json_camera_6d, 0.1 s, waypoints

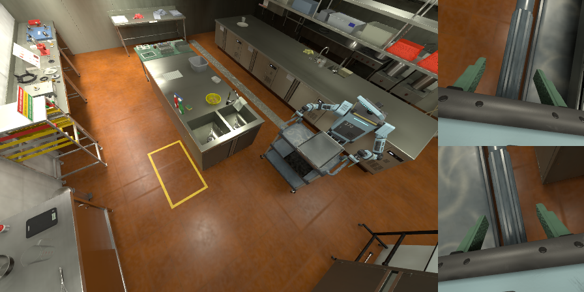R 1165 -420 2264, -55 68 48, -54 -73 42, 80. L 1641 228 1889, -55 68 48, -55 -73 41, 80. Base. Camera 2506, 8 -54 -84
{"right": {"position": [1.165, -0.420, 2.264], "rotation": [-0.643, 0.028, -0.765, -0.537, -0.729, 0.424], "gripper": 0.080}, "left": {"position": [1.641, 0.228, 1.889], "rotation": [-0.633, 0.039, -0.773, -0.547, -0.729, 0.411], "gripper": 0.080}, "base": [0.000, 0.000, 0.000]}

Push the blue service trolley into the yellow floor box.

{"right": {"position": [1.166, -0.420, 2.265], "rotation": [-0.647, 0.022, -0.762, -0.534, -0.727, 0.432], "gripper": 0.011}, "left": {"position": [1.642, 0.228, 1.889], "rotation": [-0.633, 0.028, -0.773, -0.539, -0.733, 0.415], "gripper": 0.006}, "base": [0.000, 0.000, 0.000]}
